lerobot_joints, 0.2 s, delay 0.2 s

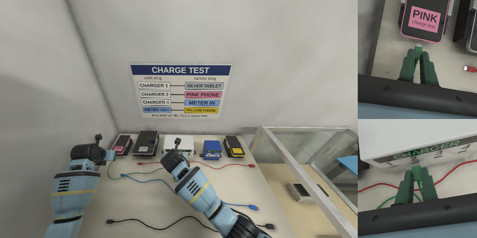R joints 36 -8 -42 83 -14 -80 44, 525 25 59, 62 -1 -78, -1 -100 0, 15. L joints 26 13 7 97 16 -84 -7, 529 365 59, 52 -2 -85, -2 -100 1, 11. Torso joints 512. Base. Camera 107 0 632, 81 0 -59, 0 -100 0
{"right_j1.pos": 36.3, "right_j2.pos": -8.3, "right_j3.pos": -42.2, "right_j4.pos": 82.6, "right_j5.pos": -14.3, "right_j6.pos": -80.4, "right_j7.pos": 44.2, "right_grip.pos": 13, "left_j1.pos": 25.8, "left_j2.pos": 13.3, "left_j3.pos": 7.3, "left_j4.pos": 96.7, "left_j5.pos": 15.7, "left_j6.pos": -83.8, "left_j7.pos": -6.6, "left_grip.pos": 10, "t1.pos": 511.8, "forward.pos": 0.0, "left.pos": 0.0, "turn_left.pos": 0.0}

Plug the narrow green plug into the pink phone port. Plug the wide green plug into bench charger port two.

{"right_j1.pos": 38.5, "right_j2.pos": -9.1, "right_j3.pos": -41.3, "right_j4.pos": 78.6, "right_j5.pos": -13.6, "right_j6.pos": -78.4, "right_j7.pos": 44.0, "right_grip.pos": 0, "left_j1.pos": 28.2, "left_j2.pos": 13.2, "left_j3.pos": 6.5, "left_j4.pos": 93.2, "left_j5.pos": 15.3, "left_j6.pos": -82.8, "left_j7.pos": -6.8, "left_grip.pos": 0, "t1.pos": 511.8, "forward.pos": -0.3, "left.pos": 0.0, "turn_left.pos": 0.0}
